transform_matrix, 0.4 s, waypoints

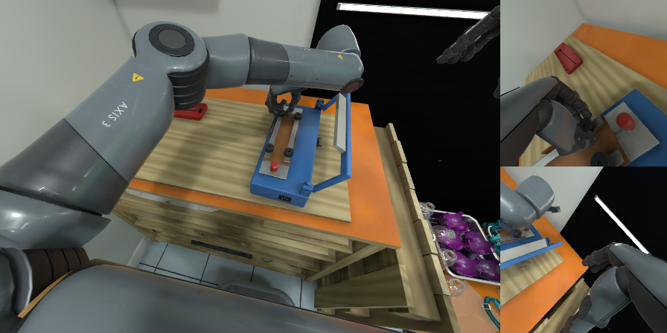R 522 -303 320, 0 0 -100, 97 26 0, 96, tips 17 -13 122, 29 106 123, 6 107 125, -18 107 121. L 639 15 110, 0 0 -100, -14 -99 0, 19, tips 16 -27 123, 25 -63 125, 6 -62 125, -13 -41 67. Base. Camera 123 15 482, 59 12 -80, 19 -98 0
right matrix: -0.258 0.966 -0.002 0.522 0.966 0.258 -0.004 -0.303 -0.003 -0.003 -1.000 0.320; gripper: 0.096; thumb: 0.017 -0.013 0.122; index: 0.029 0.106 0.123; middle: 0.006 0.107 0.125; ring: -0.018 0.107 0.121
left matrix: 0.990 -0.140 -0.002 0.639 -0.140 -0.990 -0.004 0.015 -0.001 0.004 -1.000 0.110; gripper: 0.019; thumb: 0.016 -0.027 0.123; index: 0.025 -0.063 0.125; middle: 0.006 -0.062 0.125; ring: -0.013 -0.041 0.067
base: 0.000 0.000 0.000

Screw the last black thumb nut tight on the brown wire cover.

right index: 0.029 0.106 0.124
left matrix: 0.990 -0.141 -0.002 0.638 -0.141 -0.990 -0.004 0.015 -0.002 0.004 -1.000 0.110; gripper: 0.001; thumb: 0.019 -0.051 0.117; index: 0.024 -0.050 0.121; middle: 0.006 -0.053 0.121; ring: -0.013 -0.041 0.064
